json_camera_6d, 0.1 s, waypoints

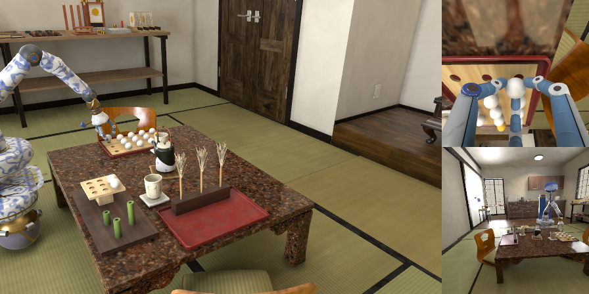R -627 -58 1891, 20 83 52, -6 -52 85, 34, tips 0 -25 147, 22 12 146, -22 13 147. Base. Camera 1099, 2 -91 -40
{"arm": {"position": [-0.627, -0.058, 1.891], "rotation": [-0.978, 0.202, 0.054, -0.060, -0.516, 0.854], "gripper": 0.034, "thumb": [0.000, -0.025, 0.147], "index": [0.022, 0.012, 0.146], "middle": [-0.022, 0.013, 0.147]}, "base": [0.000, 0.000, 0.000]}

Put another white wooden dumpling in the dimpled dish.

{"arm": {"position": [-0.607, -0.049, 1.833], "rotation": [-0.978, 0.203, 0.049, -0.065, -0.517, 0.854], "gripper": 0.019, "thumb": [0.000, -0.021, 0.146], "index": [0.018, 0.011, 0.145], "middle": [-0.017, 0.010, 0.144]}, "base": [0.000, 0.000, 0.000]}
